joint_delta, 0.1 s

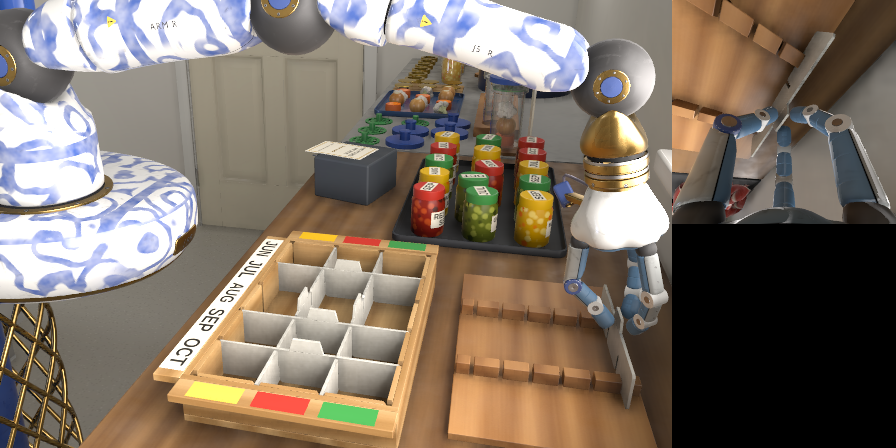R joints -4 73 -18 34 19 63 -9, 761 -19 61, 19 -1 -98, 98 3 19, 18, tips 0 -17 147, 14 8 146, -15 9 147. Torso joints 581. Base. Camera 611 -691 427, -22 89 -39, 97 24 0

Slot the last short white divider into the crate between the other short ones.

R500500500500500500500501i500500500m500500499 B500500500
